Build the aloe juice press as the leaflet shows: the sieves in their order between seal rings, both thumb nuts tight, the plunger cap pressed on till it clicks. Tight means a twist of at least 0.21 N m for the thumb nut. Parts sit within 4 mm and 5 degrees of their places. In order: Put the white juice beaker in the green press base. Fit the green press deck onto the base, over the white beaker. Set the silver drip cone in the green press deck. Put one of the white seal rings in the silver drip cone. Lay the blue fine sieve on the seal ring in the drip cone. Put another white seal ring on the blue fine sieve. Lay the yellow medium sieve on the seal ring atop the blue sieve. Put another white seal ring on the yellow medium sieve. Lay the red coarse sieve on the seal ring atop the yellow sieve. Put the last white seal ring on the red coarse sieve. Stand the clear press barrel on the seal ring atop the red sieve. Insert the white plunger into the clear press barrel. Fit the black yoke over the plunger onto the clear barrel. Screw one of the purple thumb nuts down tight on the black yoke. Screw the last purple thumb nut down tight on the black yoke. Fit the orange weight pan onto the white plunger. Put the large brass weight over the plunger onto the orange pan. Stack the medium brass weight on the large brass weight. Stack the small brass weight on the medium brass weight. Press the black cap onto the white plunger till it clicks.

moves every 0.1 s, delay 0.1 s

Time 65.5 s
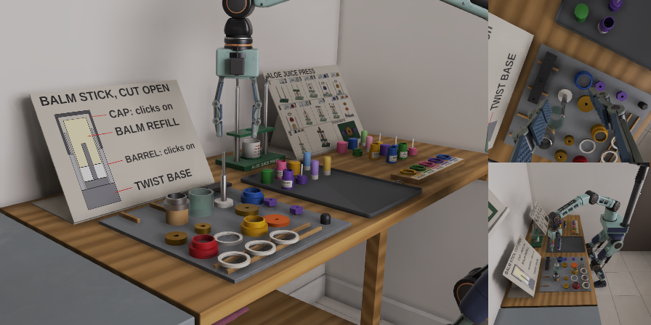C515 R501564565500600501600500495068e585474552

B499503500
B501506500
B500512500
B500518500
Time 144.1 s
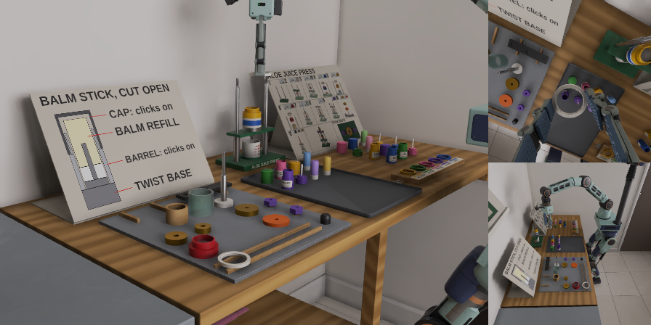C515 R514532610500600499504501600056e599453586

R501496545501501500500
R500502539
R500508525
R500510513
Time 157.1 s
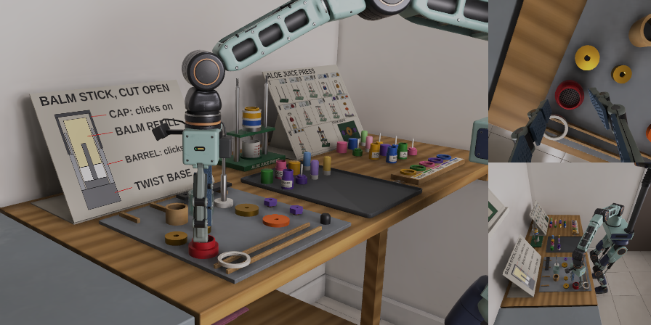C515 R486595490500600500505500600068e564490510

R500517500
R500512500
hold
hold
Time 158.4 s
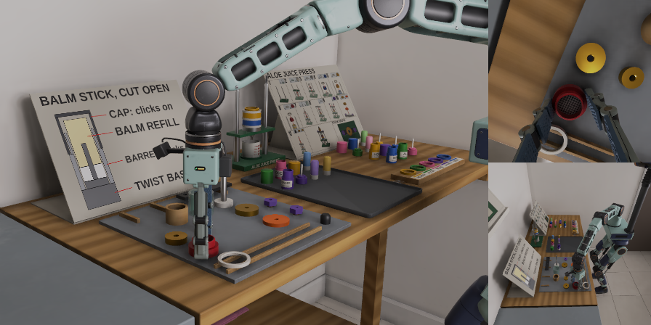C515 R486602490500600500505500600054e563495510

R500479500
R500478500
R500482500
R500489500
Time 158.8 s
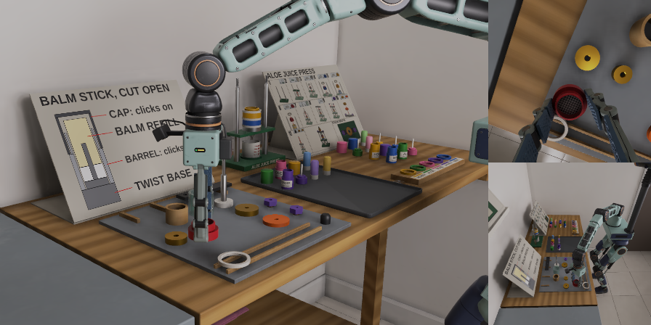C515 R486593490500600500505500600054e564489510

R500495500
hold
hold
hold
R501489504
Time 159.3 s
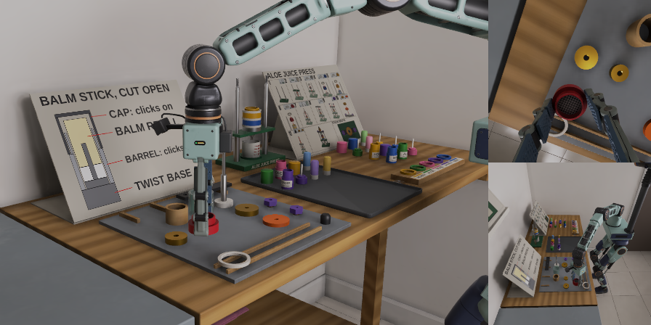C515 R486591490500600500505500600054e565487510

R502477511
R503467522
R505465531
R506464538
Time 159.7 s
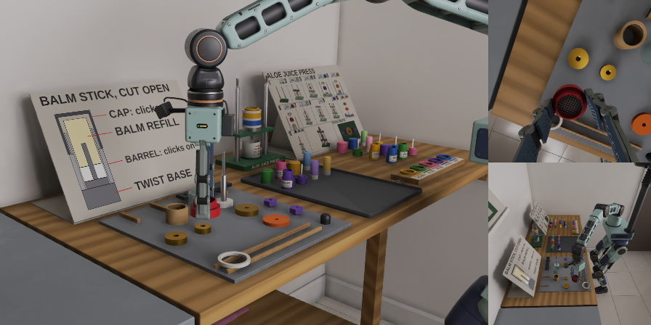C515 R487583495499600500505500600054e567479513

R506465541
R506468542
R506469543
R507470543
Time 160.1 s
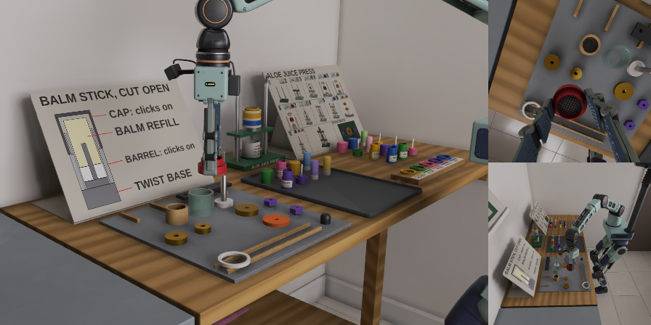C515 R489567513499600500505500600054e572467523

R507471543
R506471544
R506472546
R507474546
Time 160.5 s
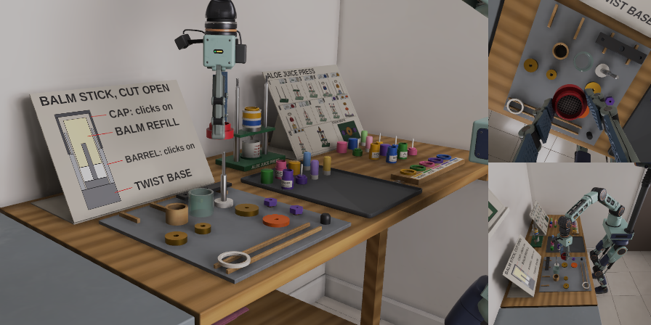C515 R492554532500600500505500600054e577459533

R507475545
R506475546
R507475548
R507478547
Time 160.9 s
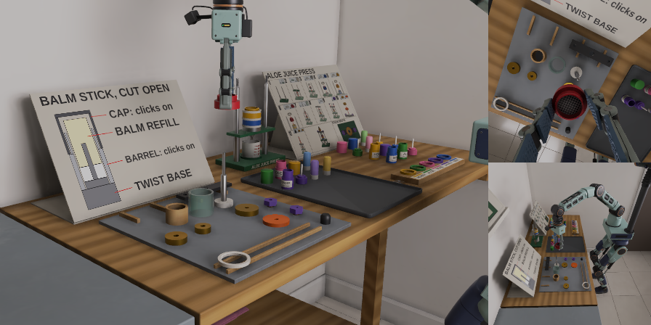C515 R495542553500600500505500600054e581456541

R507479548501499500500
R507481549
R507483549
R507490545
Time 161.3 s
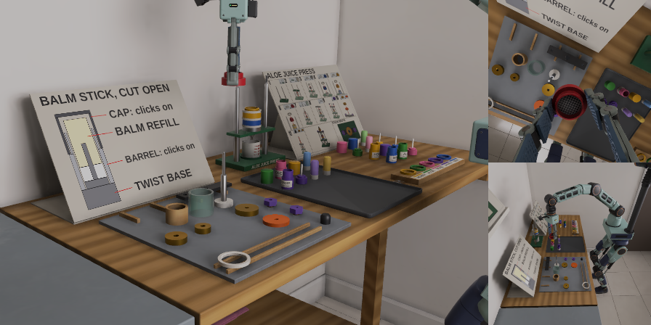C515 R498533574500600500504500600054e583457550

R506498538
R503505525
R501509512
R500507504
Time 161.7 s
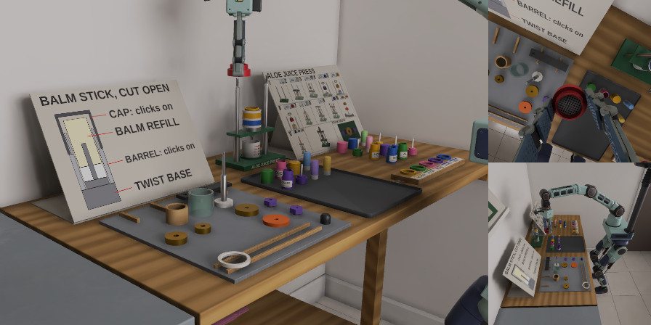C515 R501531591500600499504501600054e582462558

hold
hold
hold
B500499500
B500495500
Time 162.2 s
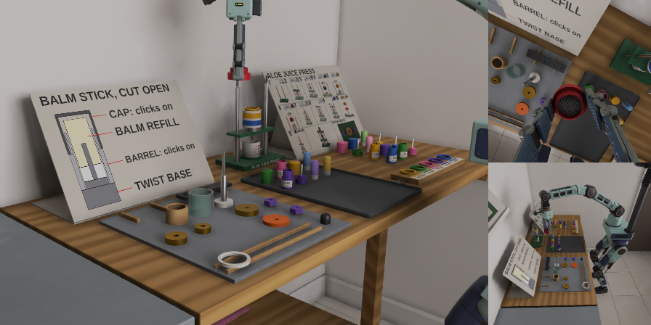C515 R501533592500600500504500600054e582463558

B500488500
B500481501
B500475501
B499471501
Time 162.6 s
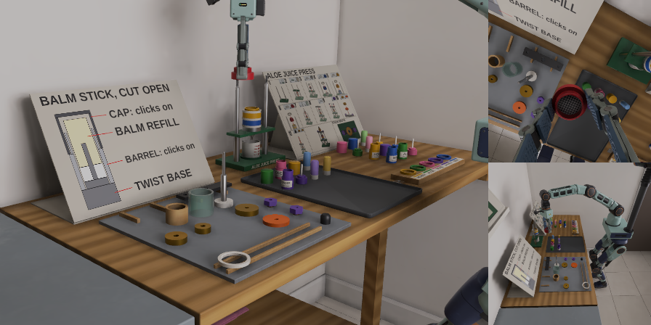C515 R504533595500600500504500600054e585463561

B499470501
B500471501
B500474501
B500480501
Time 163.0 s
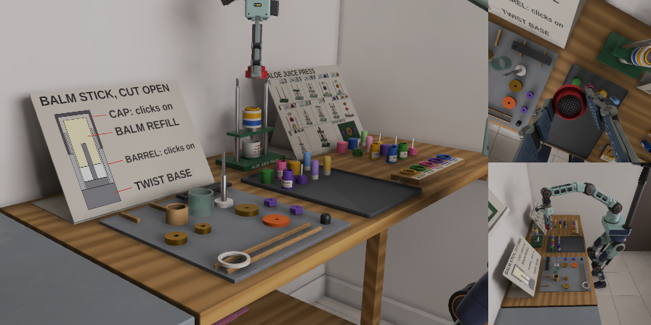C515 R513533604500600500504500600054e594462571

B500488500
B500495500
B504496500
B512491500
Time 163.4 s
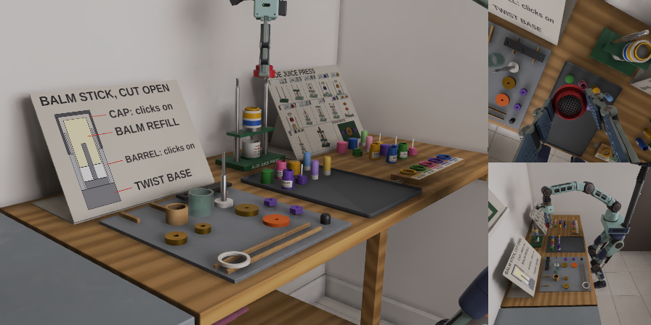C515 R517533608500600500504500600054e599462575

B521483500
B527477500
B532472500
B537468500
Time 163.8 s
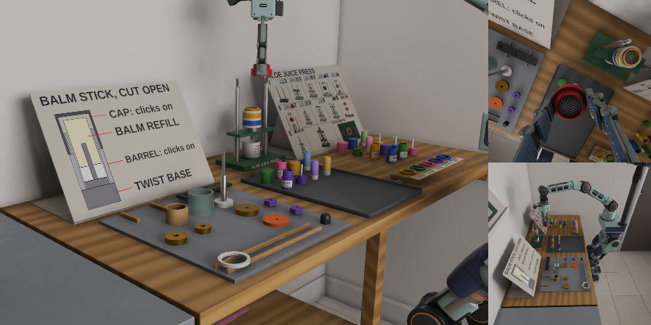C515 R515533618500600500504500600054e597462585

B539466500
B539466500
B537469500
B534472500
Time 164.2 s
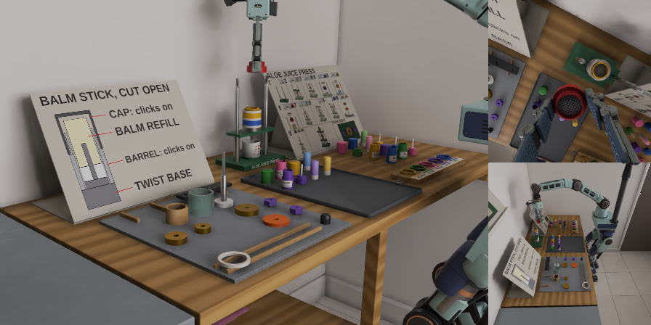C515 R513533641500600500504500600054e594463607

B529475500
B523480500
B516486500
B508493500
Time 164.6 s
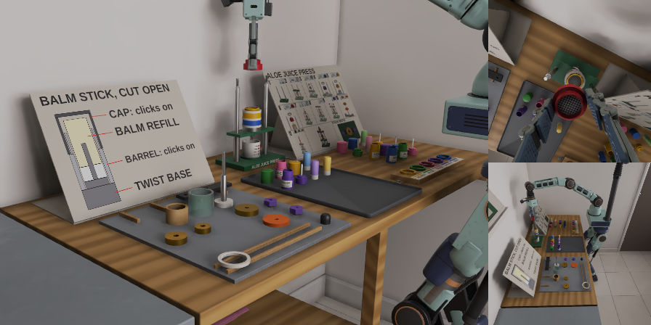C515 R510533658500600500504500600054e592463625

hold
hold
hold
hold
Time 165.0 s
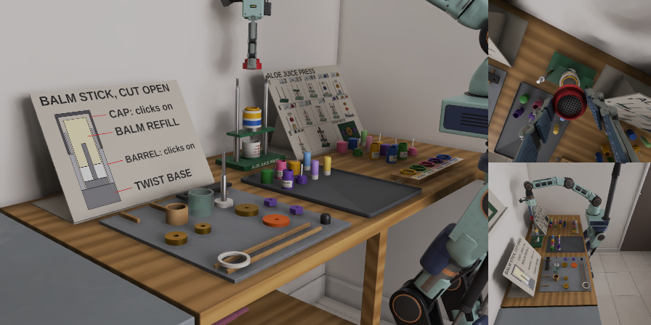C515 R510533660500600500504500600054e592463627

R500502500
R501510500
R501521500
R501534501
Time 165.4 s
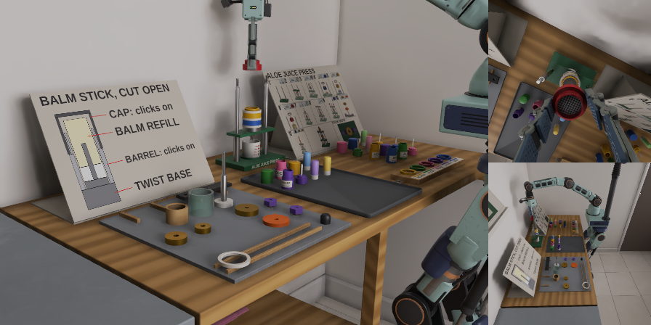C515 R510535660500600500504500600054e592462627

R500541501
R500541500
R500535500
R500525500
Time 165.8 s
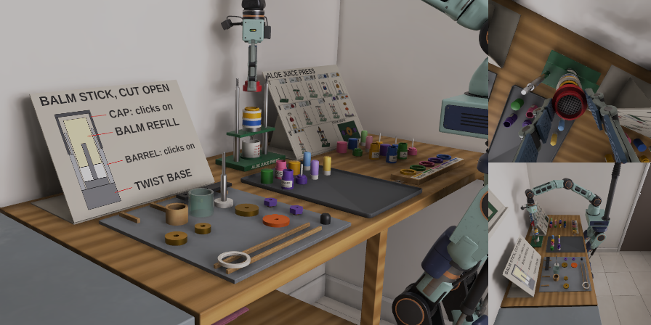C515 R511551661500600500504500600054e591465628

R500516500
R500507500
hold
R500499500500501500500
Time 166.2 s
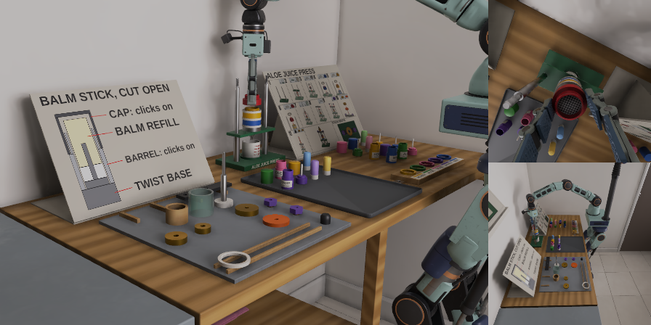C515 R511559661500600500504500600054e590467629

hold
hold
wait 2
R500504499
R500508499
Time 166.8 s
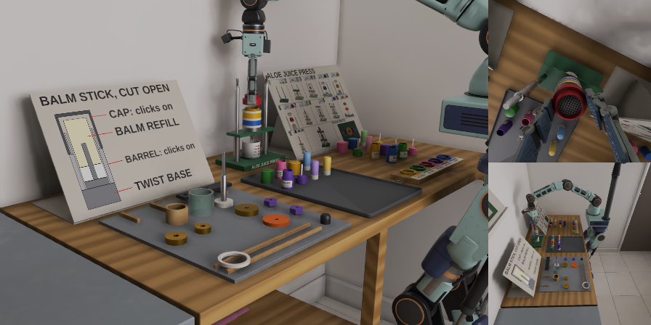C515 R511559661500600500505500600054e590467629

R501509499
R501507500
R500505500
R500504500
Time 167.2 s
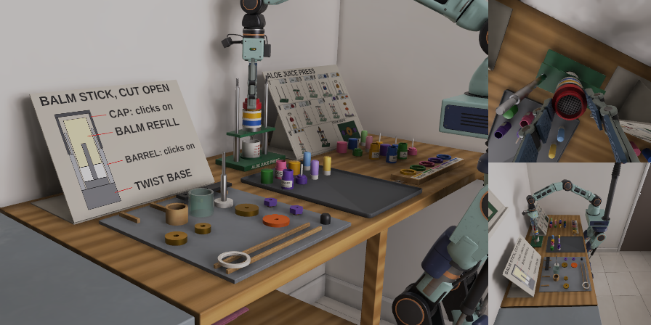C515 R511562660500600500505500600054e589468629

R500503500
hold
hold
R500501500500500500515
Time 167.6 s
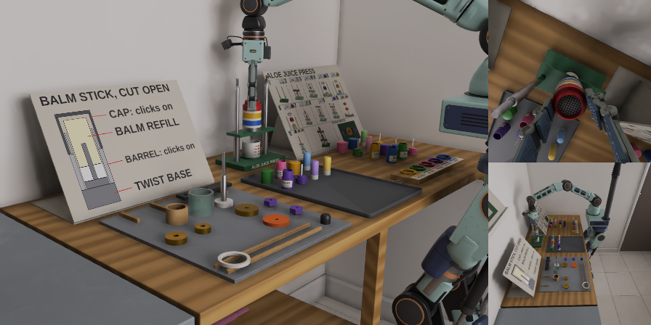C515 R511564660500600500505500600054e589468629

R500501500500500500509
hold
hold
R500493500
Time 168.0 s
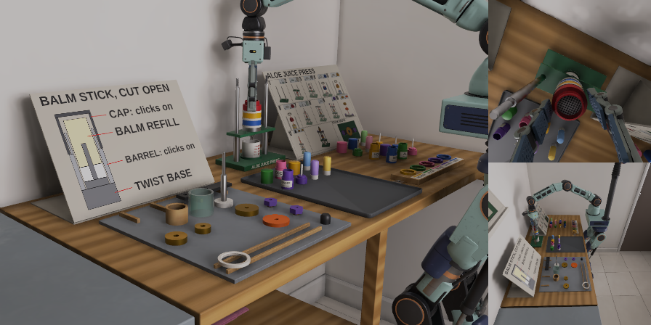C515 R511564660500600500505500600063e589468629

R500482500
R500470496
R499460489
R499459478
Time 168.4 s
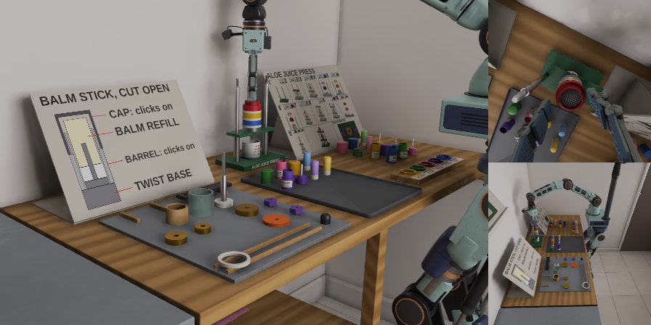C515 R511554659500600500505500600063e591465628

R498464466
R498474457
R497483452
R497490449500499500507
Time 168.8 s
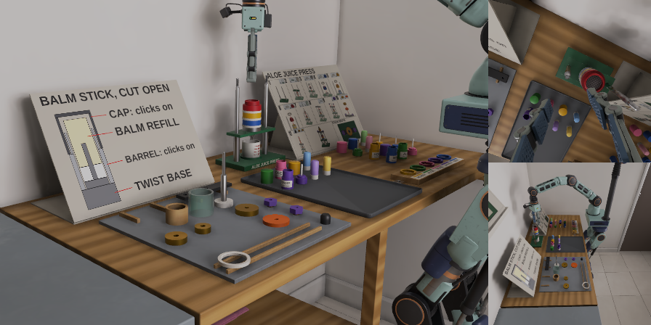C515 R510540643500600500505500600063e593456621

R497494449
R497497448499500499500
R497500447
R497504448
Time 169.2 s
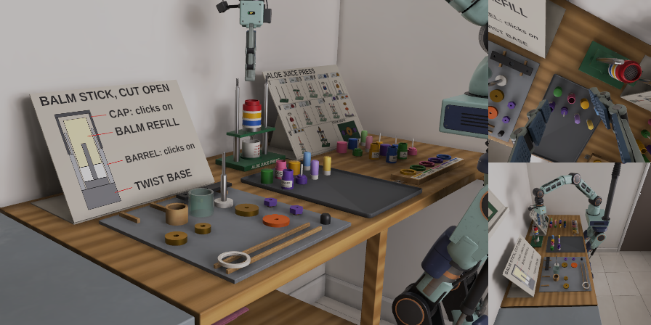C515 R508538620500600500504500600070e594451611

R497505448
R497507448
R496508449
R496510449
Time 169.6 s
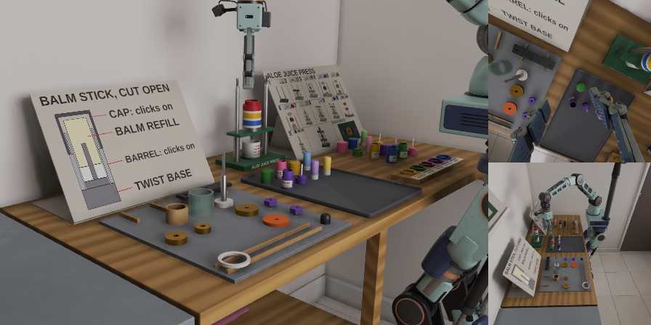C515 R507540597500600500504500600070e593451601

R497511449
R497512449
R497513450
R497516451
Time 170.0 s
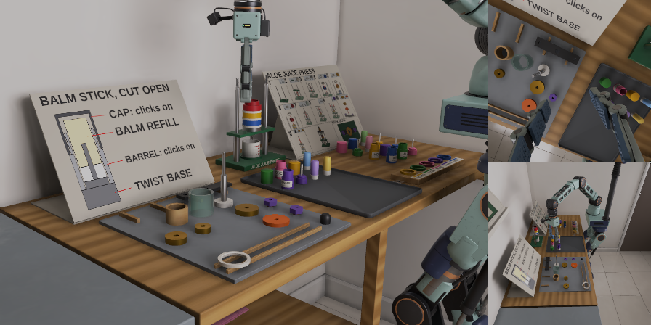C515 R505545575500600500504500600070e590454591

R497517451
R497519451
R497521453
R497524458
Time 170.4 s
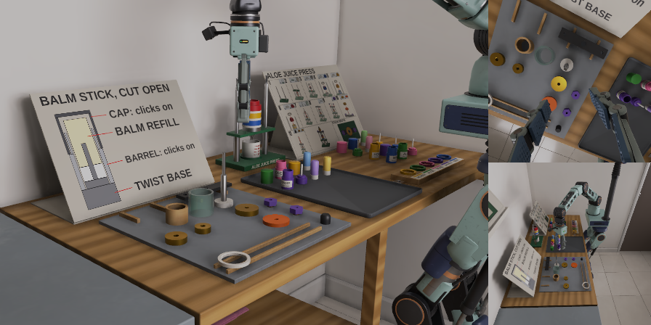C515 R504553553500600500504500600070e586461580

R498525466
R499522476
R499516487
R499511495
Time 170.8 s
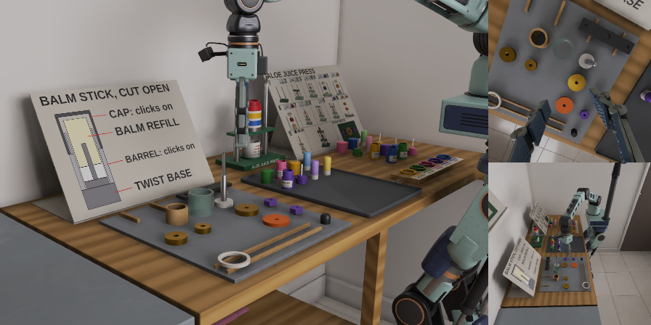C515 R503563540500600501504499600070e582471571

hold
hold
hold
hold
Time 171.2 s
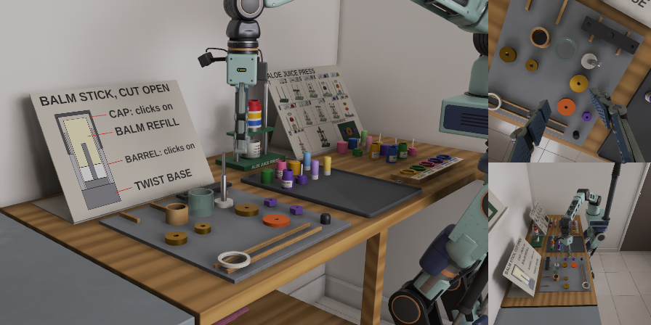C515 R503565539500600500504500600070e582472571

B499501500
B495504500
R500500499 B488510500
B479517500
B471523500
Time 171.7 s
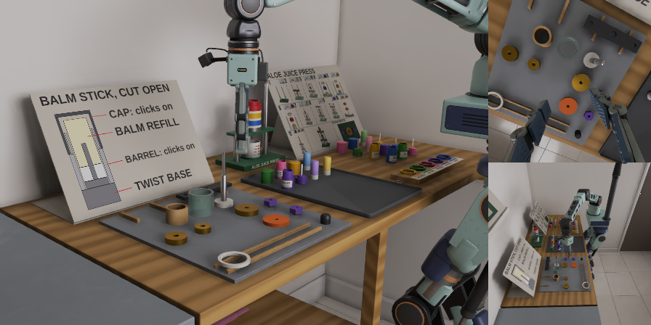C515 R503565536500600500504500600070e582472568

B465528499
B461532499
B460533499
B461532500
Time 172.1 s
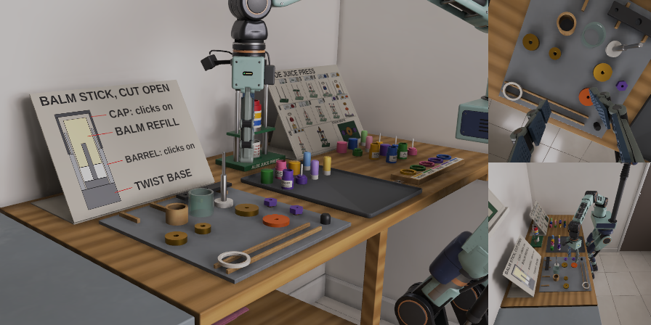C515 R506565518500600500504500600070e585472549

B463530500
B467527499
B472523499
B480517500
